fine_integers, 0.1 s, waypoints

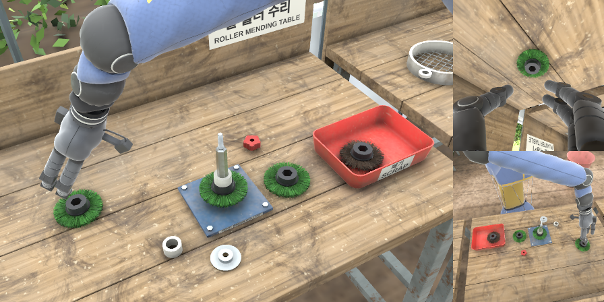R 946 138 123, 44 18 -88, -50 86 -7, 58, tips 0 -41 177, 15 40 178, -15 39 178. Base. Camera 245 348 746, 56 -49 -67, -68 -73 -4
94644,13753,12292,-7058,25465,799,5814,0,-4106,17655,1517,3999,17846,-1517,3916,17792,0,0,0

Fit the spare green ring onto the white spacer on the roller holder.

95252,14628,10446,-7129,25333,891,5831,0,-4115,17651,1517,4110,17842,-1517,4014,17786,49,-27,2
